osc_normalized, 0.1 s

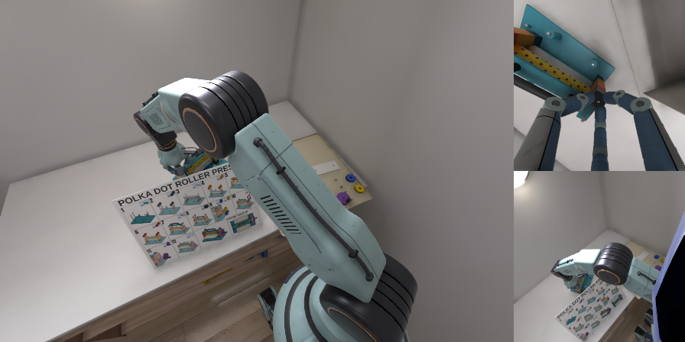R 550 244 120, -1 0 -100, -54 84 0, 15, tips 0 -17 146, 14 7 146, -11 9 146. Base. Head -26 54. Camera 37 179 732, 52 -25 -81, -44 -90 0

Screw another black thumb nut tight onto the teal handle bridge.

[0.000, 0.000, 0.000, 0.001, -0.005, -0.301, 1.00, 0.000, 0.000, 0.000, 0.000, 0.000, 0.000, 0.000, 0.000, 0.000, 0.000, 0.000, 0.000, 0.000, 0.000]
